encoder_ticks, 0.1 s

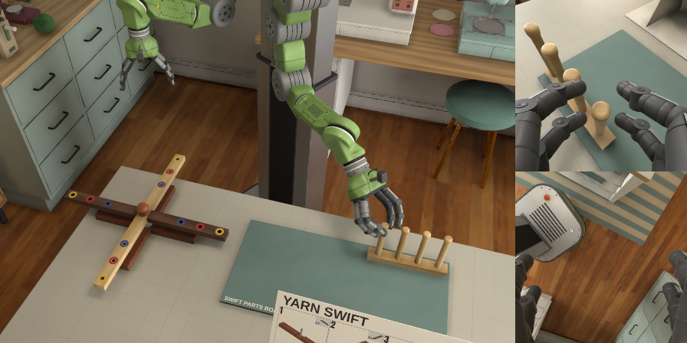R joints -2 -59 88 91 108 164 141, 336 -187 1066, 5 4 -100, 84 -54 2, 126, tips 18 -74 147, 18 74 147, -18 74 147, -18 -74 147. L joints 68 -32 34 102 150 65 -92, 203 625 987, 12 77 -63, 99 -16 0, 29, tips 18 22 147, 18 -22 147, -18 -22 147, -18 23 147. Torso joints 821. Base. Camera 968 1012 1991, -47 -52 -71, -74 68 -1
2029,1378,3051,3085,3275,3912,3655,126,18,-74,147,18,74,147,-18,74,147,-18,-74,147,2819,1685,2438,3213,3751,2785,1000,29,18,22,147,18,-22,147,-18,-22,147,-18,23,147,821,0,0,2048

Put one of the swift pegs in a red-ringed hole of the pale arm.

2029,1378,3051,3085,3275,3911,3654,126,18,-74,147,18,74,147,-18,74,147,-18,-74,147,2819,1690,2430,3206,3754,2768,1009,28,18,22,147,18,-23,147,-18,-22,147,-18,22,147,821,0,0,2048
